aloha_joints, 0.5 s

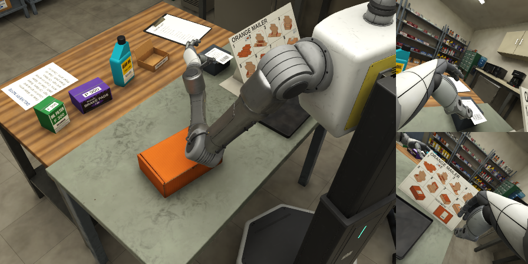R joints -9 102 -34 127 -18 -10 99, 459 -394 245, 19 8 -98, 89 40 21, 30, tips 15 28 134, 25 74 136, 6 74 135, -11 74 131. L joints 16 25 -29 82 -48 3 139, 698 105 190, 40 -84 -36, -90 -29 -33, 83, tips 10 -1 134, 25 -99 135, 7 -101 135, -10 -43 72. Torso joints 853. Base. Camera -445 752 1087, 60 -32 -73, -48 -88 -1
[0.284, 0.436, -0.514, 1.428, -0.833, 0.050, 2.422, 0.80, 0.010, -0.001, 0.134, 0.025, -0.099, 0.135, 0.007, -0.101, 0.135, -0.010, -0.043, 0.072, -0.160, 1.786, -0.599, 2.212, -0.308, -0.183, 1.721, 0.29, 0.015, 0.028, 0.134, 0.025, 0.074, 0.136, 0.006, 0.074, 0.135, -0.011, 0.074, 0.131, 0.853, 0.000, 0.000, 0.000]

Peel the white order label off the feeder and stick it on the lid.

[0.248, 0.255, -0.393, 1.323, -0.873, 0.143, 2.239, 0.55, 0.012, -0.013, 0.134, 0.026, -0.086, 0.135, 0.007, -0.088, 0.135, -0.011, -0.043, 0.072, -0.158, 1.786, -0.601, 2.213, -0.307, -0.184, 1.720, 0.29, 0.015, 0.028, 0.134, 0.025, 0.073, 0.136, 0.006, 0.074, 0.136, -0.011, 0.074, 0.131, 0.853, 0.000, 0.000, 0.000]
